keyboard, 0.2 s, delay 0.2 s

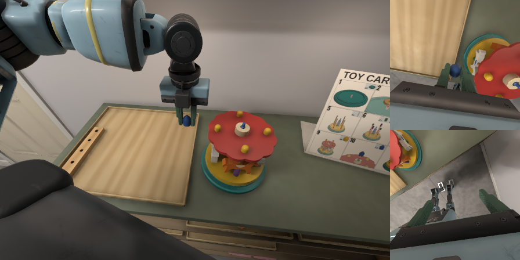R 304 127 6, 0 100 0, 92 0 -39, 110. L -22 302 330, 0 100 -1, 99 0 -13, 24. Base. Head 23 46. Camera 491, 0 72 70, 100 0 0

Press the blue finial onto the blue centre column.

L> d48 r17 s4 x11
